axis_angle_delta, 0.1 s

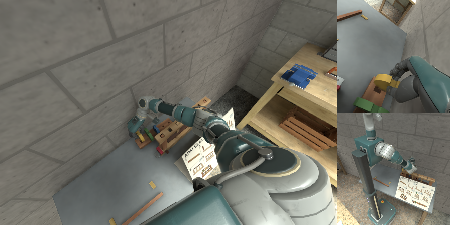R 502 -32 126, -5 0 -100, -19 98 1, 12, tips 15 32 124, 25 59 125, 7 59 125, -10 41 57, -21 40 52. Base. Head -27 56. Camera 118 -35 866, 50 -25 -83, -45 -89 0

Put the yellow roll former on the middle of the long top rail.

position: 0.0 0.0 0.8; rotation: 0.36 0.89 0.28 0.1; gripper: 0.0; thumb: 0.3 2.4 -0.9; index: -0.3 -1.3 -0.5; middle: -0.1 -1.2 -0.6; ring: 0.0 0.0 0.0; little: 0.0 0.0 -0.1
base: 0.0 0.0 0.0
